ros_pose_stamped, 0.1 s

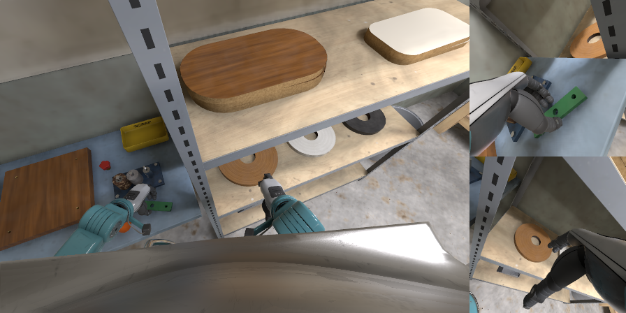R 262 -109 127, 0 0 -100, 100 0 0, 96, tips 15 -12 123, 21 106 124, 4 106 125. L 322 257 24, 1 0 -100, -99 14 0, 33, tips 16 -22 124, 22 -69 126, 4 -69 126. Base. Camera 93 -6 702, 49 -4 -87, -9 -100 0
right_pose: {position: {x: 0.2617, y: -0.1086, z: 0.1268}, orientation: {x: -0.707, y: -0.707, z: 0.000, w: 0.000}}
right_gripper: {position: 0.0960}
right_thumb: {thumb_x: 0.0150, thumb_y: -0.0120, thumb_z: 0.1231}
right_index: {index_x: 0.0212, index_y: 0.1056, index_z: 0.1243}
right_middle: {middle_x: 0.0040, middle_y: 0.1063, middle_z: 0.1253}
left_pose: {position: {x: 0.3220, y: 0.2568, z: 0.0245}, orientation: {x: -0.656, y: 0.755, z: 0.000, w: 0.003}}
left_gripper: {position: 0.0328}
left_thumb: {thumb_x: 0.0158, thumb_y: -0.0216, thumb_z: 0.1243}
left_index: {index_x: 0.0216, index_y: -0.0693, index_z: 0.1256}
left_middle: {middle_x: 0.0045, middle_y: -0.0695, middle_z: 0.1256}
base: {forward: 0.0000, left: 0.0000, turn_left: 0.000}

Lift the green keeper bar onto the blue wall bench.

right_pose: {position: {x: 0.2618, y: -0.1087, z: 0.1267}, orientation: {x: -0.707, y: -0.707, z: 0.000, w: 0.000}}
left_pose: {position: {x: 0.3222, y: 0.2585, z: 0.0581}, orientation: {x: -0.658, y: 0.753, z: 0.001, w: 0.002}}
left_gripper: {position: 0.0553}
left_thumb: {thumb_x: 0.0148, thumb_y: -0.0108, thumb_z: 0.1244}
left_index: {index_x: 0.0215, index_y: -0.0822, index_z: 0.1256}
left_middle: {middle_x: 0.0045, middle_y: -0.0816, middle_z: 0.1256}
base: {forward: -0.0001, left: 0.0000, turn_left: 0.000}
